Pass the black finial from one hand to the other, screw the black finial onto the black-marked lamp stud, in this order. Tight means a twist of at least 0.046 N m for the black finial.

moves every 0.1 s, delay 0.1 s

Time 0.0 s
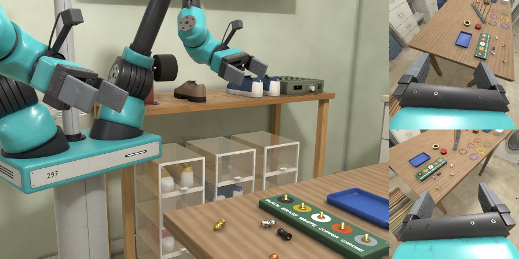C512 R466521400587539469473484405094 L540518502569538438430514430094

hold
L500501497
L500503493501499500500
L500504490502499500500
L500503490502499500495
L501505486502499501500
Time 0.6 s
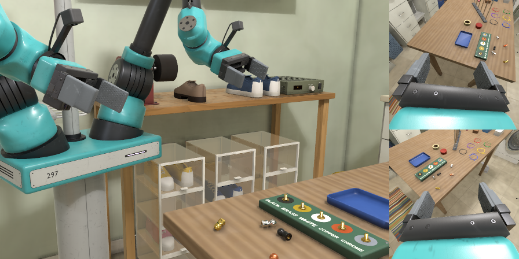C512 R466521400587539469473484405094 L540519499570539439430515430090

L501507479503499501494
L501511469505498501500
L501515460507497502494
L502518453508497503500
L502518452509497504493
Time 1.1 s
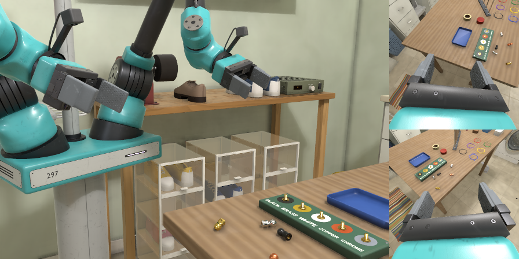C512 R466521400587539469473484405094 L541525483571546446433520429077

L501520450510498505500
L501520450510498506493
L502521450510498507500
L502521450510499508492
L501521452510500509500
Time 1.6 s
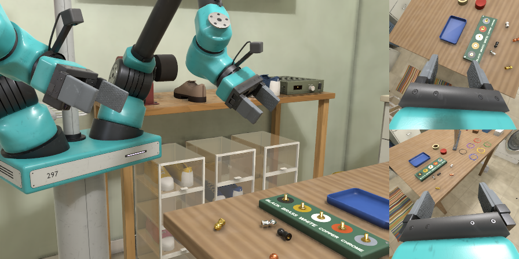C512 R466521400587539469473484405094 L541537453567564461434527430055

L501522451510501510491
L501522452510502511500
L502524452510503513490
L501524453509504514500
L501525453508506515493
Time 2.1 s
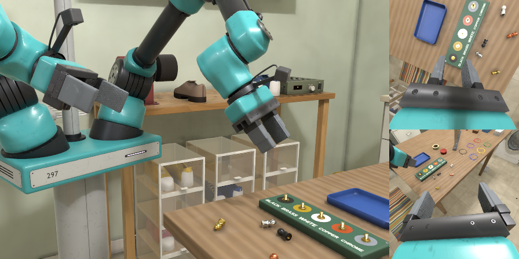C512 R466521400587539469473484405094 L541548429552581473427526437036

L501525457507507516500
L501525461506508517500
L501522466503509516500
L501519474501509513500
L501513482500507509500
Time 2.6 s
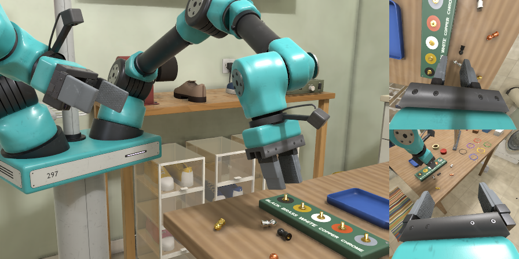C512 R466521400587539469473484405094 L541560408522595478414509450030

L501510489500505506500
L501506494500503504500
L500504496500502503500
L500502498
hold
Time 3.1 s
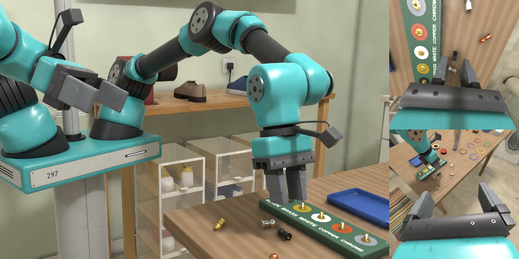C512 R466521400587539469473484405094 L541564403512597477410501457030

hold
L501507496499500501500
L501514492
L502520491500501500500
L502521491
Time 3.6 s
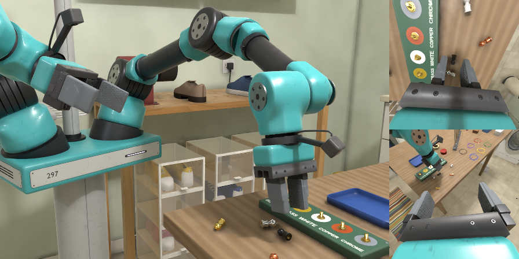C512 R466521400587539469473484405094 L541568401511597476410499457030

L502520493
L502516496
L502512497
L501510498
hold
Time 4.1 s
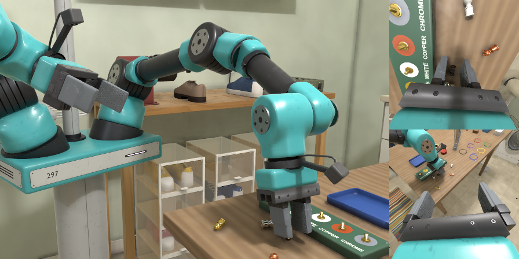C512 R466521400587539469473484405094 L542577398511597476409500458030

hold
L500500499
hold
L500500500
hold
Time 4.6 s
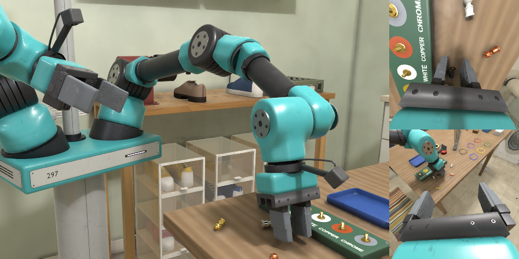C512 R466521400587539469473484405094 L542578397511597476409500458030

hold
L501503500
L501505500500499500489
L500505500
hold
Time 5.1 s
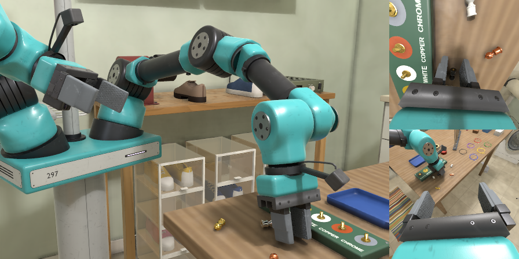C512 R466521400587539469473484405094 L542580397511597476410500457023

L500500500
L500499500500500500489
hold
L500500500
hold
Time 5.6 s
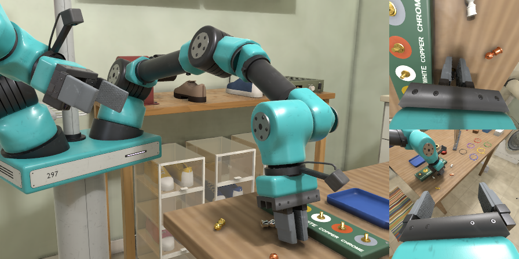C512 R466521400587539469473484405094 L542580397511597476410500457013

hold
L500500500500500500504
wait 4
L500494500
L501488501501500500500
L502486504504503497500
L502488508507506494500
L503489511509509492500
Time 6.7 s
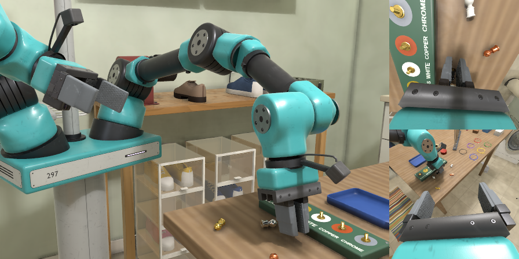C512 R466521400587539469473484405094 L543576398512597478409502459013

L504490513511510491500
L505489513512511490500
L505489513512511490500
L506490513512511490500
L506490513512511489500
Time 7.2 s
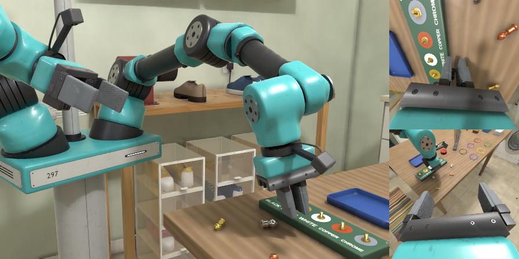C512 R466521400587539469473484405094 L545570405526596493405525479013

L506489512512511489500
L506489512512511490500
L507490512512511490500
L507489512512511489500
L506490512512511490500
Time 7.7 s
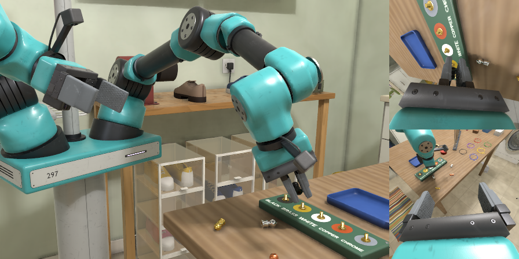C512 R466521400587539469473484405094 L549564412545589506411545507013

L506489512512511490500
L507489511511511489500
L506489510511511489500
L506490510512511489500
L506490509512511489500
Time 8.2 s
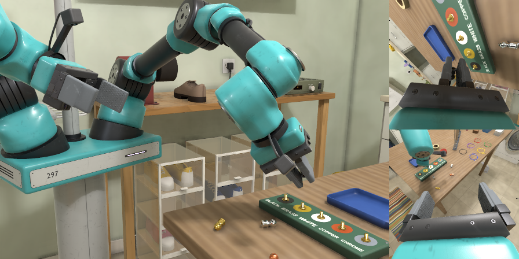C512 R466521400587539469473484405094 L553559418564576512426557535013

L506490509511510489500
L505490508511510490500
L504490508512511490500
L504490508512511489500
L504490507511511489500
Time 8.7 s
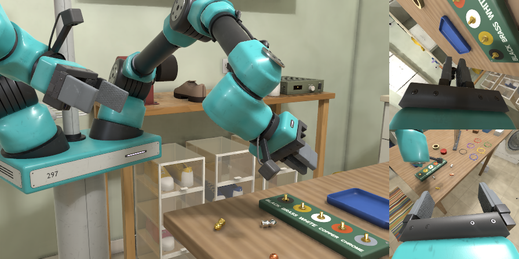C512 R466521400587539469473484405094 L556553423581557511450559564013

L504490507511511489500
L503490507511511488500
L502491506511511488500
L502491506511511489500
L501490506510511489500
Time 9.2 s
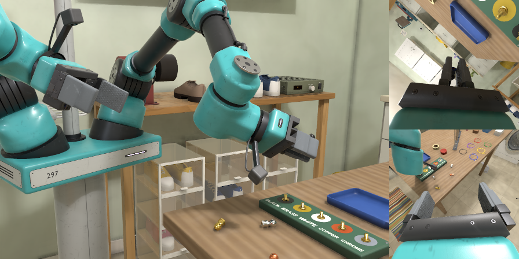C512 R466521400587539469473484405094 L558548426592538503475553581013

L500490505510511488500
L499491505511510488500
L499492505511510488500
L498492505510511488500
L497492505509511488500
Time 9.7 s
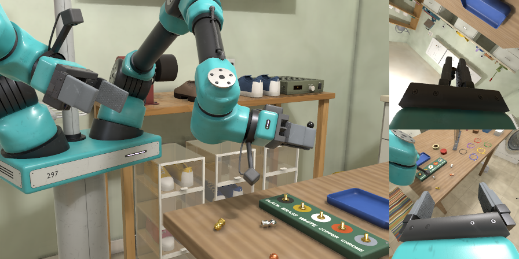C512 R466521400587539469473484405094 L558543429598518489503538593013

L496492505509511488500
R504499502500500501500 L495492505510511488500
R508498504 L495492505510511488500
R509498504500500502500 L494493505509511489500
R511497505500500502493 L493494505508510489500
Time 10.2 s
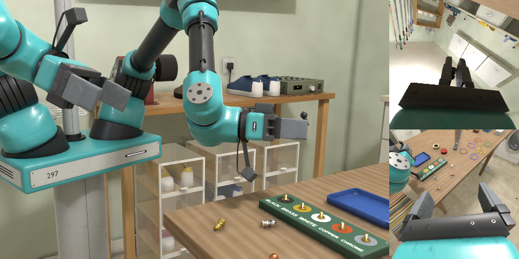C512 R467520401587539469473484405094 L556538432595500470530517594013

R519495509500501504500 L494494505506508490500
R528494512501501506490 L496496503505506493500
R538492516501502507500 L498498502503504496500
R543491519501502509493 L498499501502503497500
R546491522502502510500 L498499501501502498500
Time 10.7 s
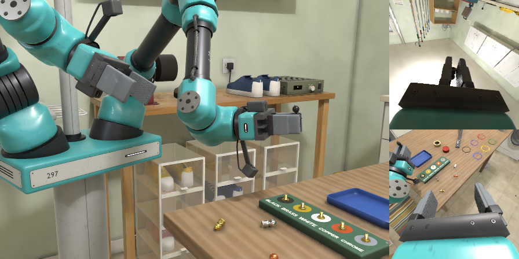C512 R483517407581549468473483405075 L553536434589489456545501589013

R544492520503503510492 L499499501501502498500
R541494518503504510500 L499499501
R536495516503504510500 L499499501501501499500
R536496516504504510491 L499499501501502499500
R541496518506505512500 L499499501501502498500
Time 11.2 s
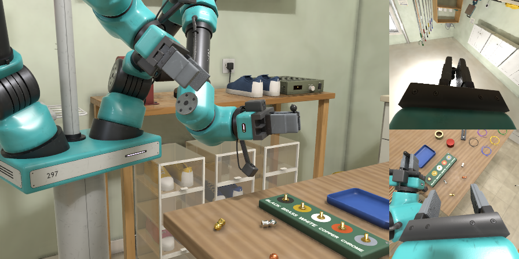C512 R505514416568565466470482406060 L552535435587488453547497588013

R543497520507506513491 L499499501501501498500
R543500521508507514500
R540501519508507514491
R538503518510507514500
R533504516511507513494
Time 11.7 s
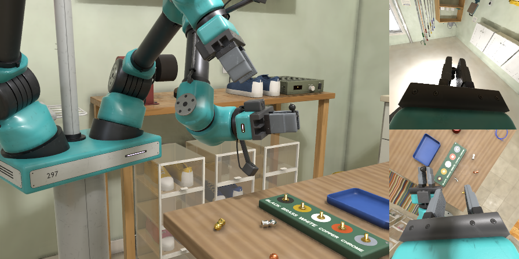C512 R526513425547583470464487408038 L552535435586487451549496587013

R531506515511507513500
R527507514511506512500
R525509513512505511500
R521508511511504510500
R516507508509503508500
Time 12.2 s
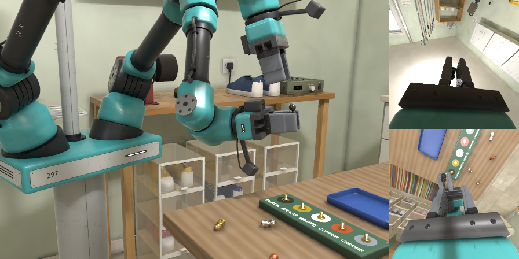C512 R542516433523596485455497411032 L552535435586486451549496587013

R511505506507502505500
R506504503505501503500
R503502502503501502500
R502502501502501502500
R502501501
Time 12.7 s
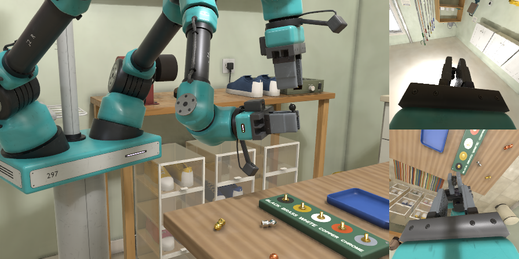C512 R547519436514599497452504413032 L552535435586487451549496587013

hold
hold
R501507499501500500496
R501514498501500500493
R502518498
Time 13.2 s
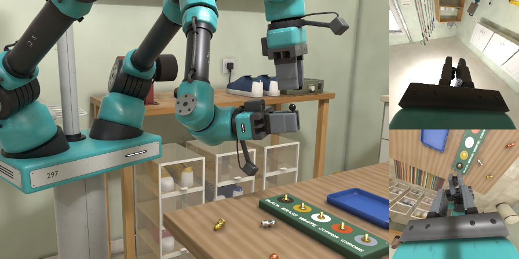C512 R548520436513599498451504413030 L552535435586486451549496587013

R502516499
R502514499
R501510500500500500500
R501509500
R501507500
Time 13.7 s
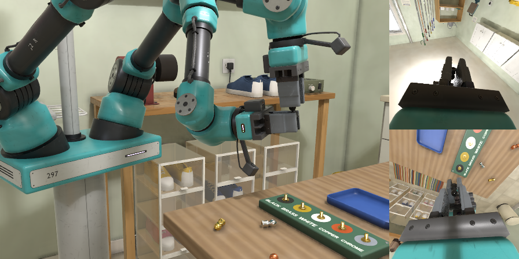C512 R549528436513599498451505413025 L552535435586487451549496587013

R500505500
hold
R500500500
R500499500500500500483
R500500500
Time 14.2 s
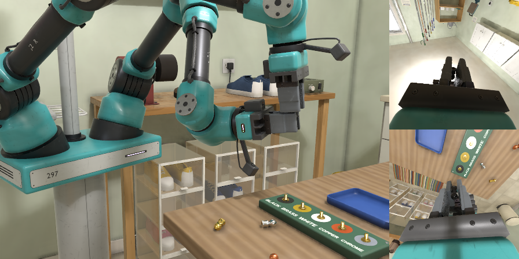C512 R549530436513599498451505413025 L552535435586486451549496587013

hold
hold
hold
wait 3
L500500500500500500515
hold
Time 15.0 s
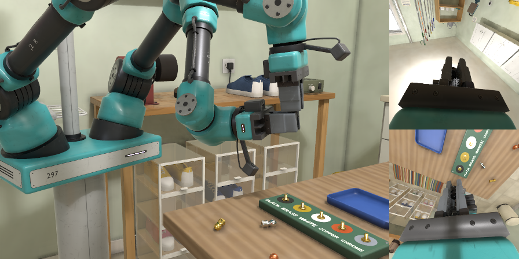C512 R549530436513599498451505413012 L552535435586487451549496587014

hold
hold
L499502502
L497506507
L500509513502500503500
